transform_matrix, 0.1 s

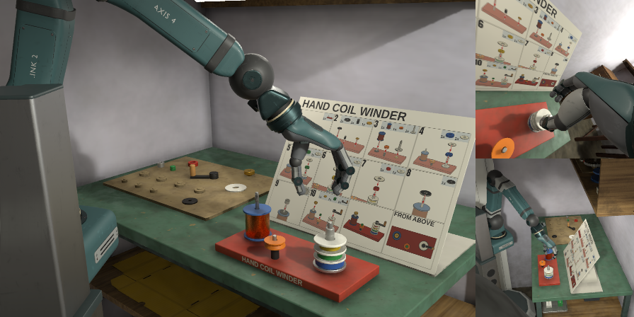R 146 -483 165, 0 -2 -100, 15 -99 2, 48, tips 15 15 125, 24 78 126, 7 77 126. Base. Camera -767 -462 495, 95 13 -29, 13 -99 -4
matrix: 0.989 0.148 0.001 0.146 0.148 -0.989 -0.018 -0.483 -0.002 0.018 -1.000 0.165; gripper: 0.048; thumb: 0.015 0.015 0.125; index: 0.024 0.078 0.126; middle: 0.007 0.077 0.126
base: 0.000 0.000 0.000

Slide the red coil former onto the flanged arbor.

matrix: 0.968 0.251 0.004 0.192 0.251 -0.968 -0.010 -0.455 0.002 0.010 -1.000 0.165; gripper: 0.041; thumb: 0.015 0.018 0.125; index: 0.024 0.075 0.126; middle: 0.007 0.075 0.126
